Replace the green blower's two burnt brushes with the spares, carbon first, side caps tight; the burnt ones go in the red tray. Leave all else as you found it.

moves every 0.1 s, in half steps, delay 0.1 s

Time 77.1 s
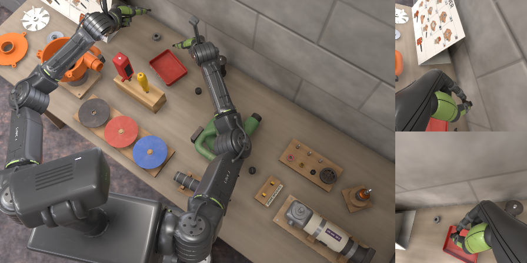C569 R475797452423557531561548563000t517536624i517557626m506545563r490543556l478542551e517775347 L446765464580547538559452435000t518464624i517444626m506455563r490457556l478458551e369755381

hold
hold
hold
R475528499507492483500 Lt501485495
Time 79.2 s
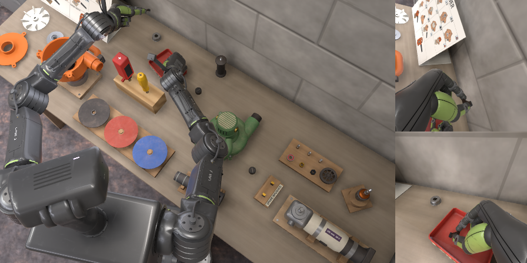C569 R457832453449579533559504581001t516535624i517557626m506545563r490543556l478542551e501785347 L446765464580547538559452435000t517464624i517444626m506455563r490457556l478458551e369755381

Rt499493499i499508499m500500502r500499502l500499501
R501494498t499493500m500497504r501497503l501498505
R501480498t499496500i498505500m500500505r500498506l500499503
R501462496499498502500m500498506r500499504l501498505
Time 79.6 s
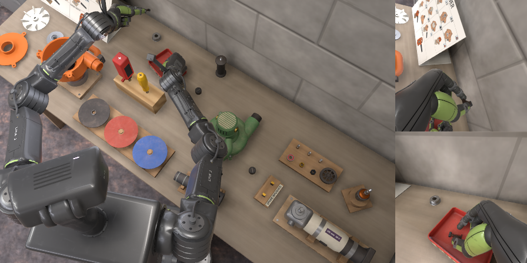C569 R457832453450580533559504580010t516529624i516564625m506544564r490541558l478541552e500785347 L446765464580547538559452435000t517464624i517444626m506455563r490457556l478458551e369755381

R505450497497490503500i499500500m500500506r500500503l501499504
R508446494491480503500m500500503r500500502 L503502497499500504500
R522438482487466502500m500500502r500500502 L519526493493500517500
R539432468484454504500m500500502r500500502l500500502 L535554488486498531500
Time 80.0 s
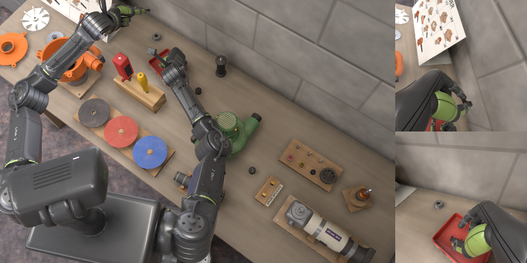C569 R458823453446580527553507584012t515528624i515566625m506543571r490540562l479539558e504781348 L446766464579548538560452436000t517464624i517444626m506455563r490457556l478458551e370755381

R557428450487444502500m500500502r500500502 L548576479485498543500
R566430434493442502500m500500502r500500502 L552588472488498547500
R573436424499444502500m500501502 L548596466495498544500t500485495
R572442419506444502500r500500501e576486464 L542600465500500542500e579518488
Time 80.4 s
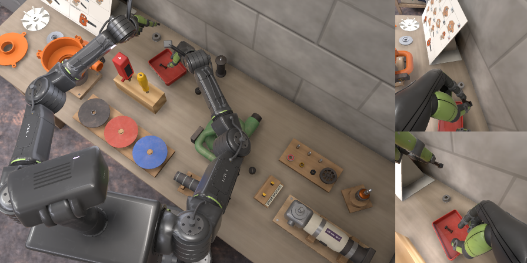C569 R468809442441581499519515597012t515528624i515566625m507543573r490540565l478539560e519775346 L454782461562571532572464441000t517464624i517444626m506455563r490457556l478458551e385754382

R573448417511446503500 L536602463505502539500e572526484
R573450417515446505500 L530600461510504536500e559536478
R574454414518446510500 L524600461515510534500e550544480
R572454413523444515500 L521594466518514530500
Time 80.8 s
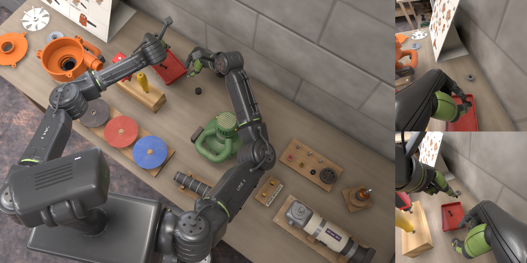C569 R484798425444581482480507598012t515528624i515566625m507544574r490540566l478539560e535774337 L462805454539586534578488439000t516464624i517443626m506455563r490457556l478458551e399760379

R568458412525444520500 L512584474519516527500
R567458416526444525500 L507574483516516522500
R561462422525446528500 L500560494511510512500
R551468434522452530500 L497544497
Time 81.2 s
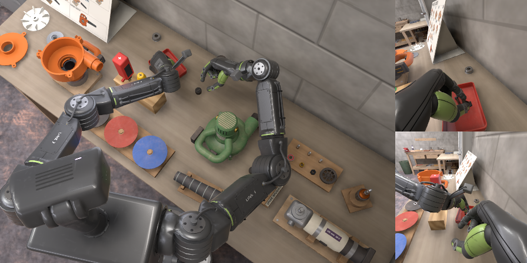C569 R500789407442577474444485581012t515528624i515566625m507544574r490540566l478539560e544775328 L465825449525588541571512431000t516464624i517443626m506455563r490457556l478458551e405770375

R529482461513470521500 L494522498500500500500
R507494483 L497506497
hold
Lt503485495
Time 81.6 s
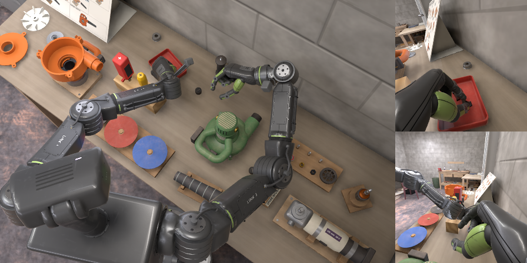C569 R508784398437571469431467564012t515528624i515566625m507544574r490540566l478539560e545775327 L465831449524587542570515430000t516464624i517443626m506455563r490457556l478458551e407773373

hold
hold
R496498499
R494498498 L496496499
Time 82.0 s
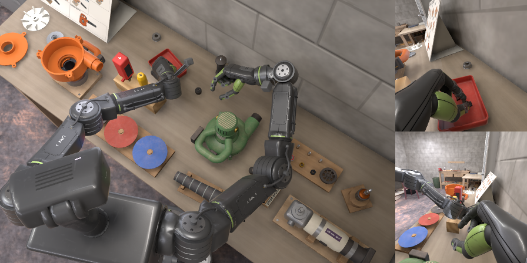C569 R507784398438571468431468564012t515528624i515566625m507544574r490540566l478539560e544775327 L465831449524587542570515430000t517464624i517443626m506455563r490457556l478458551e407773373

R494498498
hold
hold
hold
L496502499t501492498i500508498
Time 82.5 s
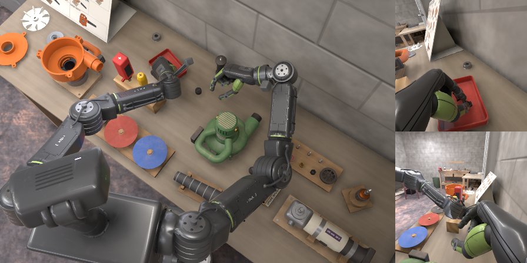C569 R507785398438571468430468564012t515528624i515566625m507544574r490540566l478539560e544775328 L465831449524587542570515430000t517464624i517443626m506455563r490457556l478458551e407773373

L496504499t500499500i500501500
Lt500502500i500498500
L497498497t500504500i500496500
Lt500508499i500492499m500500502r500501502l500501501
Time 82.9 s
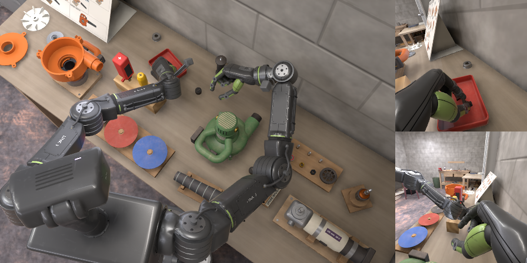C569 R507785398438571468430468564012t515528624i515566625m507544574r490540566l478539560e544775328 L465832449524587542570515430003t516466625i517441626m506455563r490457556l478458551e407773372

L496494499t499508500i499492499m500502506r500502504l501502505
L496478499t499504500i499495499m500501504r500501503l500501504
L499462498500502500500i499499500m500501507r500501506l501502504e492478512
L503450497498508499500m500499504l500501504
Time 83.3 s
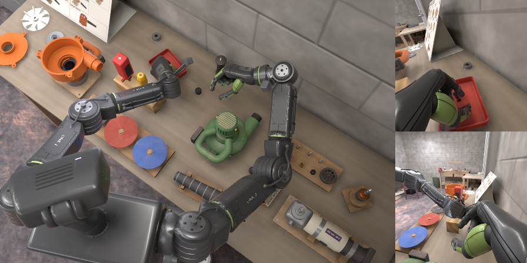C569 R507785398438571468430468564012t515528624i515566625m507544574r490540566l478539560e544775328 L465829449524587542570515430013t516473625i516434625m506456567r490459560l478460555e406773373

L511446499498518499500i499501500m500499504r500501505l501501504
L530436498501534498500m500500502
L549428498506548493500m500500502r500500502
L557416496511560484500l500500501e452464521
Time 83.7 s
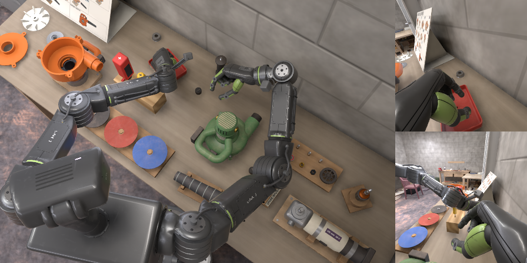C569 R507784398438571468430468564012t515528624i515566625m507544574r490540566l478539560e544775328 L470817449533587537555514418012t516472625i515435625m507456572r490460565l479461559e401767377

L557410496515568479500m500500502
L547410497518570474500
L536420498518564474500
L517450499512540483500
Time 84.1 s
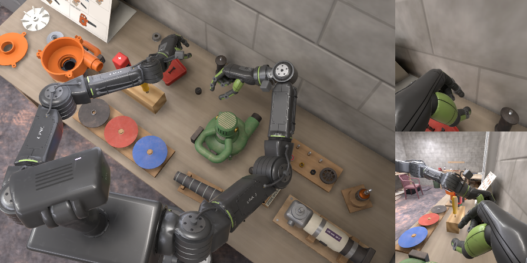C569 R507784398438571468431468564012t515528624i515566625m507544574r490540566l478539560e544775328 L483798448560576524514520403012t516472625i515435625m507456574r490459566l479461559e389760381

hold
hold
hold
R497498497
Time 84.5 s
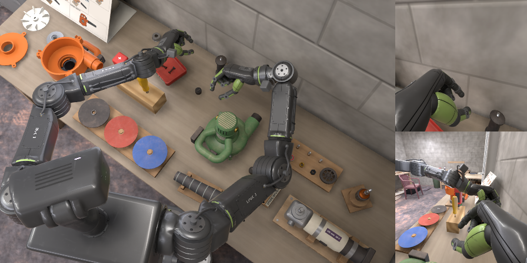C569 R507785398438571468431468564012t515528624i515566625m507544574r490540566l478539560e544775328 L485794448566572519503523403012t515472625i515435625m507456574r490459566l479461559e385759381

L496498499
L496498499
L496498499
L496498499500502500500
hold
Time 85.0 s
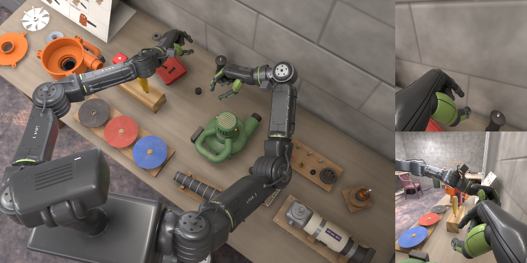C569 R507785398438571468430468564012t515528624i515566625m507544574r490540566l478539560e544775327 L485794448566572519503523403012t515472625i515435625m507456574r490459566l479461559e385759381

hold
hold
B499499496
B497495484
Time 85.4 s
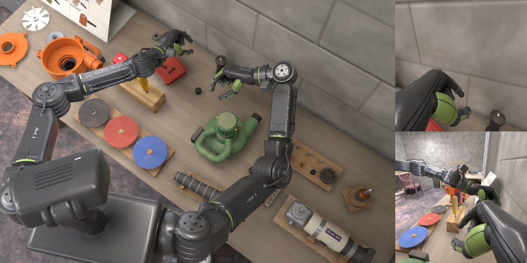C569 R507785398438571468431468564012t515528624i515566625m507544574r490540566l478539560e544775327 L485794448567572519502523403012t515472625i515435625m507456574r490459566l479461559e385759381

L499498496 B494489467
B491483451
B488479441
B487477434
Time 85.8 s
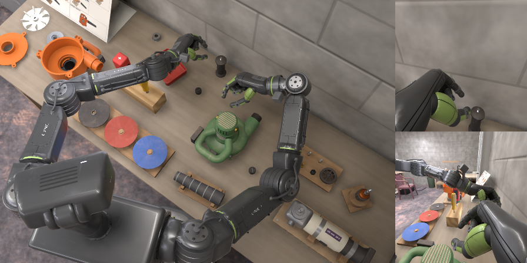C569 R519785389435572473436469570012t515528624i515566625m507544574r490540566l478539560e552775314 L502794440568572512494522403012t515472625i515435625m507456574r490459566l479461559e397759382

B486477432
B487479436
B489482446
B492487459
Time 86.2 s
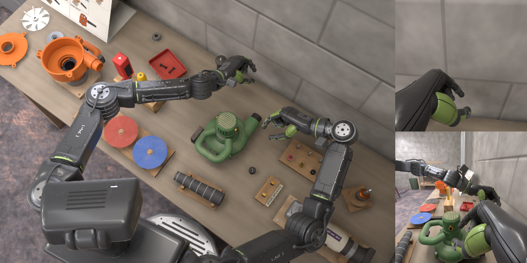C569 R548785360431571487452468581012t515528624i515566625m507544574r490540566l478539560e564776282 L541794414569572499475523406012t515472625i515435625m507456574r490459566l479461559e425759379

B495492474
hold
hold
hold
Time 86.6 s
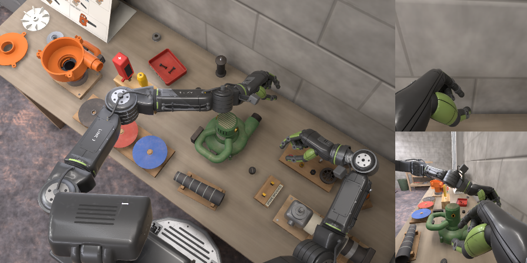C569 R557785347430571493459468585012t515528624i515566625m507544574r490540566l478539560e566775268 L555794402569572493467523408012t515472625i515435625m507456574r490459566l479461559e437759376

hold
hold
hold
hold
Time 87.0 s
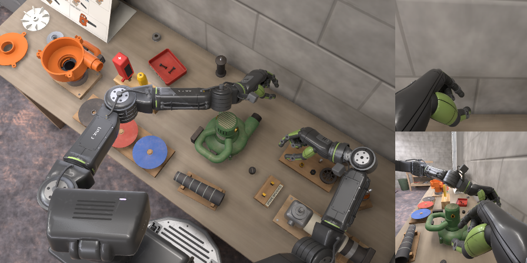C569 R557785348430571493459468585012t515528624i515566625m507544574r490540566l478539560e566775269 L554795403569572493467523408012t515472625i515435625m507456574r490459566l479461559e437759376

hold
hold
R492524485507492475500
R488554469512484452500
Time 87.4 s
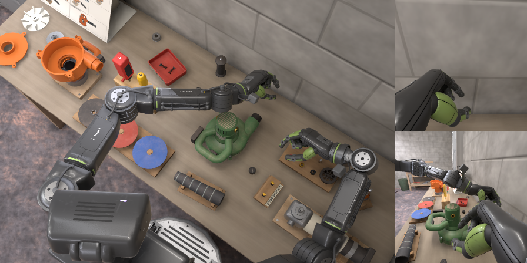C569 R557785348430571493459468585012t515528624i515566625m507544574r490540566l478539560e566775268 L554794402569572493467523408012t515472625i515435625m507456574r490459566l479461559e437759376

R485576458515480444500
R484586456515480444500
R483588459513478441500
R483584466510478445500
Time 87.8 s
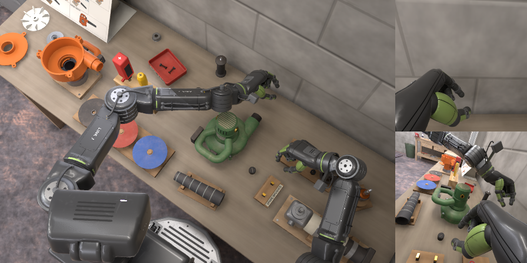C569 R556801340463593495438479575012t515528624i515566625m507544574r490540566l478539560e567779258 L554794402569572493467523408012t515472625i515435625m507456574r490459566l479461559e437759376

R485574479509484455500
R491560489508488467500
R495534494504492480500
hold
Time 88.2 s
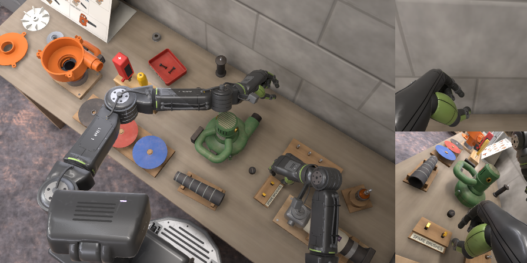C569 R555818335497600500425498566012t515528624i515566625m507544574r490540566l478539560e567783249 L554794402569572493467523408012t515472625i515435625m507456574r490459566l479461559e437759376

hold
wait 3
R496496501
hold
R498496499
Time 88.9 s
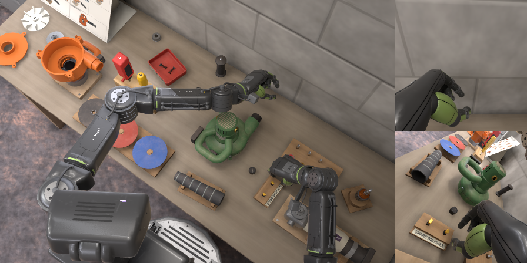C569 R555819335500600500424500565012t515528624i515566625m507544574r490540566l478539560e567783249 L554794402569572493467523408012t515472625i515435625m507456574r490459566l479461559e437759376

hold
hold
R486518498500498500500
R476536495500496500500
R478542496500496500500
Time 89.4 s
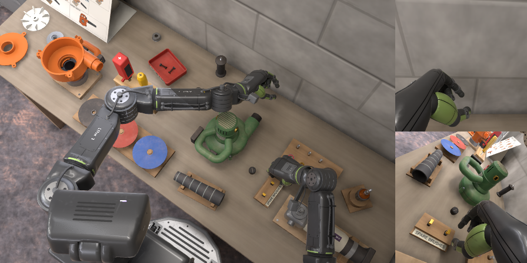C569 R554822335500600500423500564012t515528624i515566625m507544574r490540566l478539560e566784249 L554794402569572493467523408012t515472625i515435625m507456574r490459566l479461559e437759376

R486534498
R492528498
R496520499
R498510499
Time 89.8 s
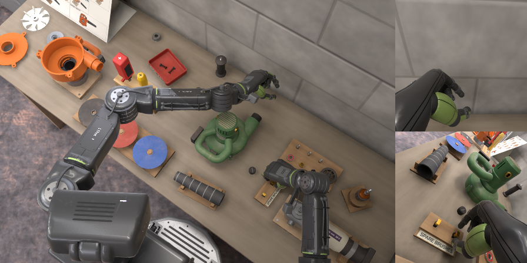C569 R552830335500600500422500563012t515528624i515566625m507544574r490540566l478539560e564787248 L554794402569572493467523408012t515472625i515435625m507456574r490459566l479461559e437759376

hold
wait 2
Rt499504500i500495500
R499496498
Rt500504500e504494501
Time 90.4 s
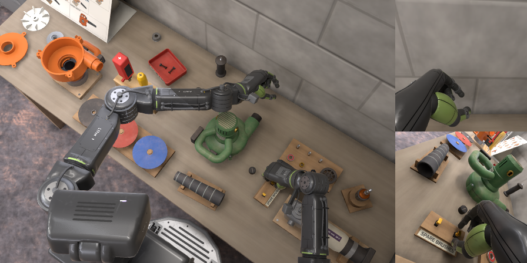C569 R552830335500600500422500563011t515528624i515565625m507544574r490540566l478539560e564787248 L554794402569572493467523408012t515472625i515435625m507456574r490459566l479461559e437759376

Rt500504500i500495500
Rt500504500i500495500
Rt500504500i501495500
Rt500504500i501494500
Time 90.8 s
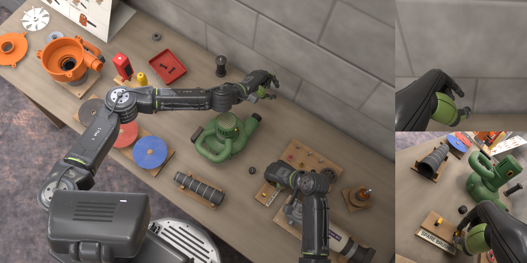C569 R552830334500600500422500563003t515533624i516559626m507544574r490540566l478539560e565787247 L554794402569572493467523408012t515472625i515435625m507456574r490459566l479461559e437759376

Rt501503499i501496499 L494496492502504501500
Rt501508497i501491496m500500498r500501498l500500498 L479496465508522507500
Rt501513495i502487494m500500497r500500497l501500497 L462494432517540513500
R496498499t501514495i502487494 L454494405524556518500e453452524
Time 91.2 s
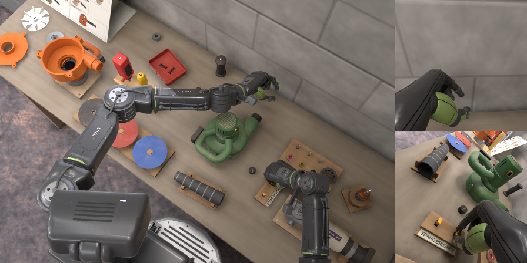C569 R552830334500600500422500563001t515534624i516556626m507544574r490540566l478539560e565787247 L553794399567574491460524411012t515472625i515435625m507456574r490459566l479461559e435758377

R496496499i502487495m500500497r500500497l501501497 L453500386528566519500e465432519
R498484499m500500497r500500497 L460506375531572522500e491418510
R500472500499500502500t502513496m500500497l500500498 L470512372531572522500e518408495
R510466501499512516500m500500497r500500497l500500498 L483520370530572519500e549394477
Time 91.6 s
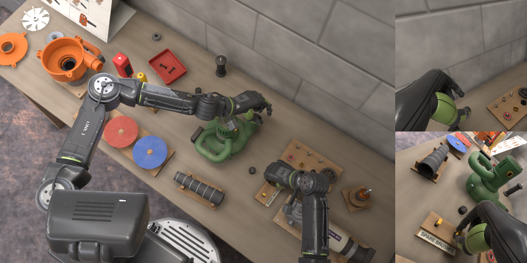C569 R552829334500600500422500563000t515535624i516556625m507544570r490540562l479540556e565786247 L544795376548585480423531444012t515472625i515435625m507456574r490459566l479461559e427746381

R523468501499526531500 L491528370530572519500
R545468503499534537500m500500497r500501497l500501498 L500534377530568519500
R563464504499538537500 L507536387528566517500e637376372
R577458507500540535500m500500497r500501498l500501498 L512542403528566517500e636416353
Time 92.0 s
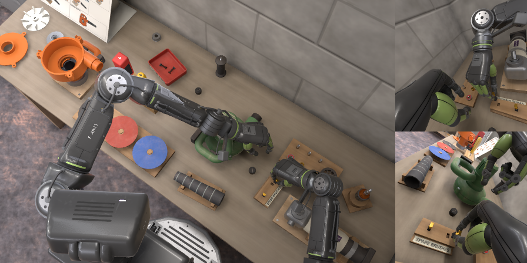C569 R557823335481598500434487574000t515535624i516556625m507544567r490540559l479540554e565785247 L541801348525595481403525497012t515472625i515435625m507456574r490459566l479461559e443723372

R587452509498542533500 L511550414528568519500e614476369
R596446514498546533500m500501497r500501499l500501498 L507558427526566518500e582526414
R603444518497548530500 L503560455521556515500e554556460
R608442522494550527500 L499550481514538510500e534558485
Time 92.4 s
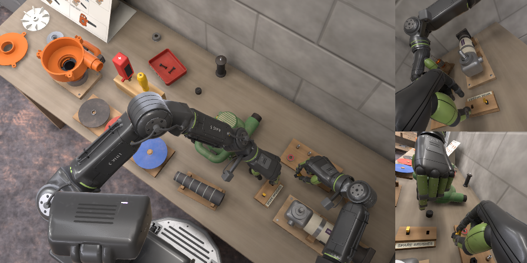C569 R575813338457590509466474591000t515535624i516556625m507544564r490541557l478541552e567782249 L544812330505600494413508548012t515472625i515435625m507456574r490459566l479461559e467715347

R608438522492554527500r499501499 L498526493507518504500e516534494
R603434525488560528500
R596432527481566530500
R578436532474568532500
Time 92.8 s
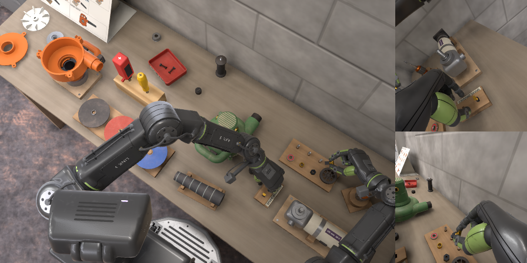C569 R598800344444580524510478597000t515535624i516556625m507545563r490542556l478542551e570773257 L544820328500600500422500563012t515472625i515435625m507456574r490459566l479461559e471722345

R548442535471568533500
R508454536467564534500 L498498501
R471466535464560537500
R439478536465556540500
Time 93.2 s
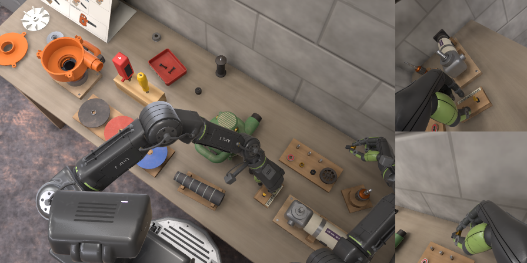C569 R609788352439571536557507582000t515535624i516556625m507545563r490543556l478542551e572765261 L545820328500600500422500563012t515472625i515435625m507456574r490459566l479461559e471722345

R410488536466552544500e501496490
R390498532467548547500e501496496
R381504529470542545500
R380506524474536544500
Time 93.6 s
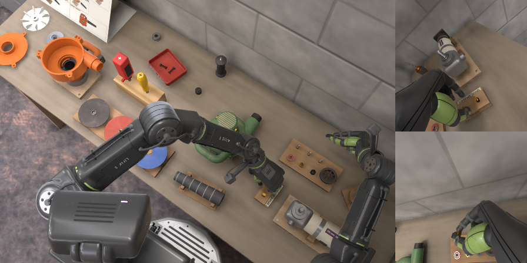C569 R592785359434561543574546549000t515535624i516556625m507545563r490543556l478542551e573764258 L545820328500600500422500563012t515472625i515435625m507456574r490459566l479461559e471722345

R389508521480530540500
R408508514484524533500
R446504507490512518500
hold
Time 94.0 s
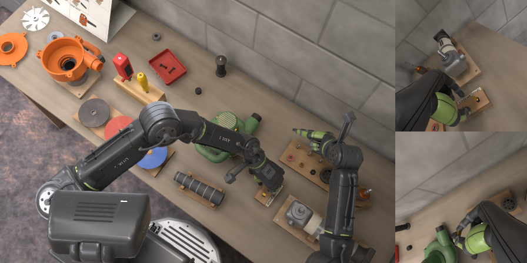C569 R569787364428549550565572523000t515535624i516556625m507545563r490543556l478542551e572767260 L544820328500600500422500563012t515472625i515435625m507456574r490459566l479461559e471722345

R498498499499500502500
hold
L497502497
L496518484
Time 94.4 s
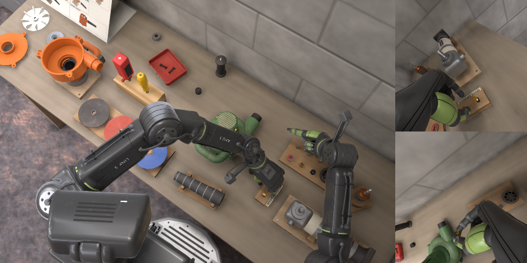C569 R567787364428548550564574521000t515535624i516556625m507545563r490543556l478542551e572767261 L545820328500600500422500563012t515472625i515435625m507456574r490459566l479461559e471722345

L497534474e510534501
L498540479e509542505
L499534489e503540509
L497526495e502532507
